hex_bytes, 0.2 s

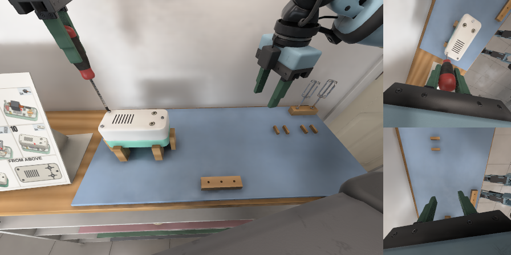R 185 220 307, 0 100 0, 26 0 -97, 52. L -236 121 316, -1 100 1, 28 1 -96, 31. Base. Head -15 48. Camera 428, 0 74 67, 100 0 0

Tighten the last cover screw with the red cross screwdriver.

8008008008008008008738008008007FE7F9D77D68800800800800800
